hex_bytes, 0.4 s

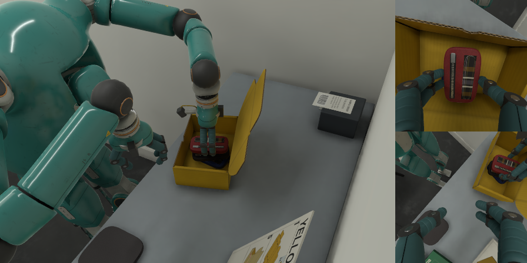R -175 575 550, 2 96 27, 97 -9 24, 53, tips 0 -36 146, 12 35 147, -12 35 147. L -22 694 722, -1 100 0, 9 0 100, 60, tips 0 39 145, 12 -38 147, -12 -38 147. Base. Camera 759, -6 67 74, 100 8 0

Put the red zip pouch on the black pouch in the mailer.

8008008008008008009388008008008008008008008008007FD7FE89A7EF7E38037F88008AE81780076880D80076980D800800800
